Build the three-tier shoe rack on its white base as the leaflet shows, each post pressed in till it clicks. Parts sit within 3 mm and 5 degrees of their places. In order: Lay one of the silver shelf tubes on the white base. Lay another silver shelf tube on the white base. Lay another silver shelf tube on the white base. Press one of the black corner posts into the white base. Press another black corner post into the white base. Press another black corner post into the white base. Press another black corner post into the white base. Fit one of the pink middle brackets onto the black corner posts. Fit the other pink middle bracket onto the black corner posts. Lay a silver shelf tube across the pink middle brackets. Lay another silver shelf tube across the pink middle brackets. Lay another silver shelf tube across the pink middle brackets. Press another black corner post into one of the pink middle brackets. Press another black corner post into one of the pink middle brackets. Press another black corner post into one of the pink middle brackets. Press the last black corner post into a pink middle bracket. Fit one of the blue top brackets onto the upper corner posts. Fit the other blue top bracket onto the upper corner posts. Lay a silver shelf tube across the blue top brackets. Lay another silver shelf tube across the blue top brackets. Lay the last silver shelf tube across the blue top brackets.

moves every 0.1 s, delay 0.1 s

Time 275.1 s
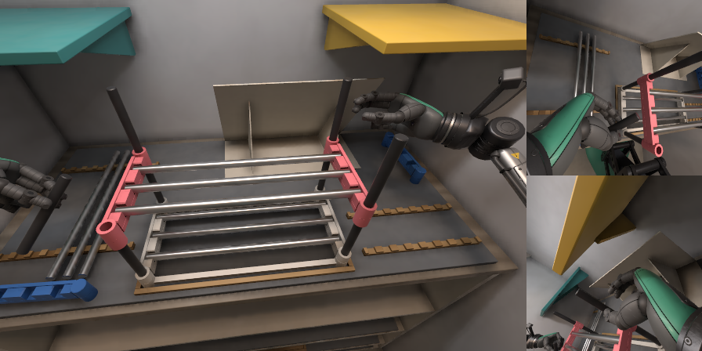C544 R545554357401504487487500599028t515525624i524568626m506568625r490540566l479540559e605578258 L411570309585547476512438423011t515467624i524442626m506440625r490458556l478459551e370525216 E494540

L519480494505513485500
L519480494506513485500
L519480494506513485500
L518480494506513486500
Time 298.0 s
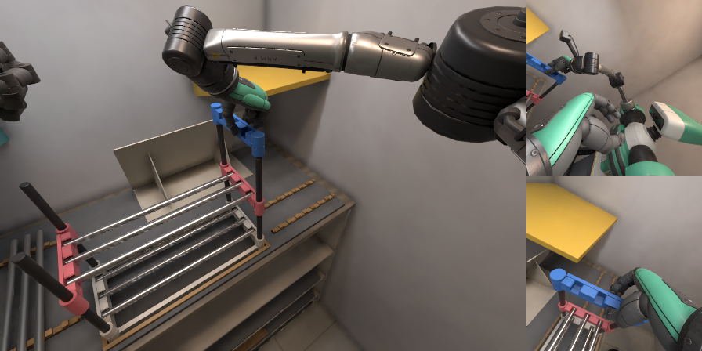C540 R485560364487597521581498558018t515529624i523561626m506562625r490543556l478542551e549516308 L433514295562496421421496439027t515474625i524432626m506432626r490459566l479461560e392573258 E494540

hold
hold
R500501499t504518495m499494498
R500502499
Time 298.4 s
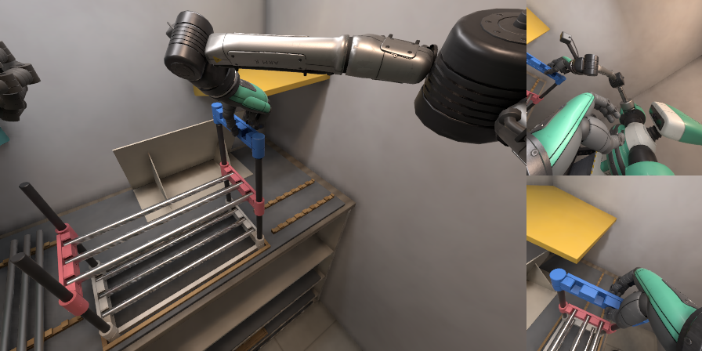C540 R485561364487596523582498558018t515529624i523561626m506562625r490543556l478542551e549516308 L433514295561496421421496439027t515474625i524432626m506432626r490459566l479461560e392573258 E494540

R500504500
R500504500
R500504500
R500504500
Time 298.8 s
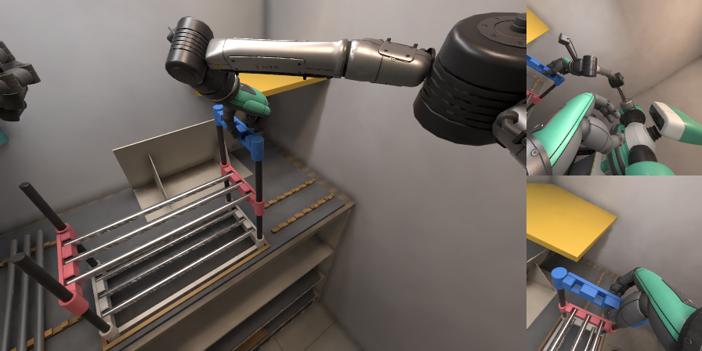C540 R485563364487596523582498558018t516529624i523562626m506562625r490543556l478542551e549517308 L433514295561496421421496439027t515474625i524432626m506432626r490459566l479461560e392573258 E494540

hold
Rt502518494m500495498
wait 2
R500500500
R500497499500500500500
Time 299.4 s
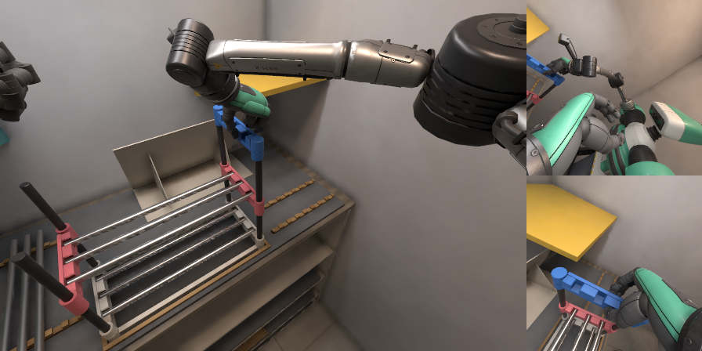C540 R485563364486596523582498558018t516529624i523562626m506562625r490543556l478542551e549517308 L433514295562496421421496439027t515474625i524432626m506432626r490459566l479461560e392574258 E494540

R500496500500499500500
R500495500500497500500
R501496500t501517495
hold
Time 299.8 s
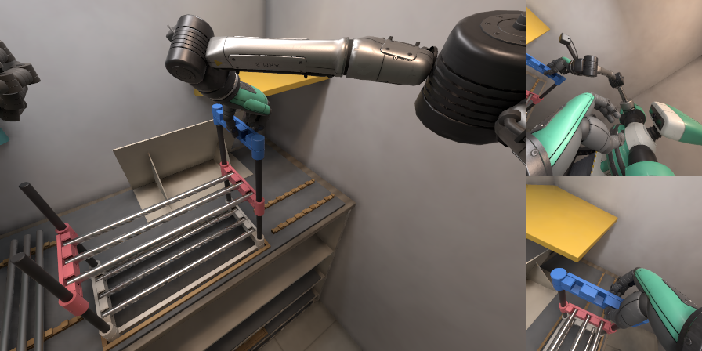C540 R485562364486596523581498558018t516529624i523562626m506562625r490543556l478542551e550517308 L433514295561496421421496439027t515474625i524432626m506432626r490459566l479461560e392573258 E494540

hold
hold
hold
R499499500500502500500
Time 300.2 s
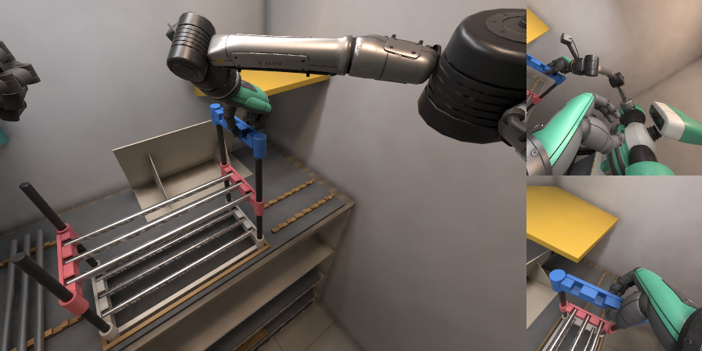C540 R485561364486596522580498560018t514529624i523561626m506562625r490543556l478542551e550516308 L433514295562496421421496439027t515474625i524432626m506432626r490459566l479461560e392573258 E494540

R499499499501505500500
R499500499
R500502500
R501504500
